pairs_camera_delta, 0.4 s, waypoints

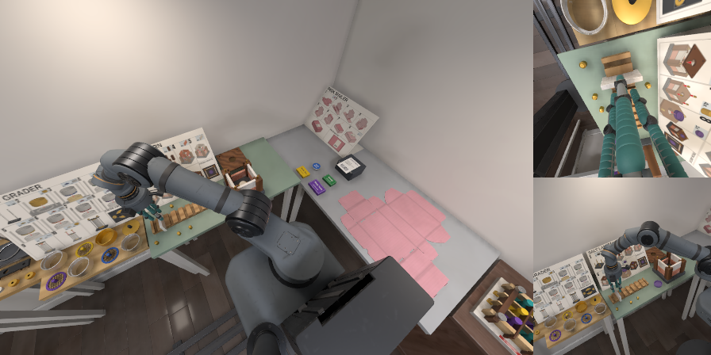R -497 173 805, -1 59 81, -87 -40 29, 33. Base. Camera 839, 0 -59 -81

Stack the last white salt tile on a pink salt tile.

position x=+1 y=+22 z=+31 rotation rx=+0.0 ry=+0.4 rz=-0.3 | base forward=+0 left=+0 turn_left=+0.0
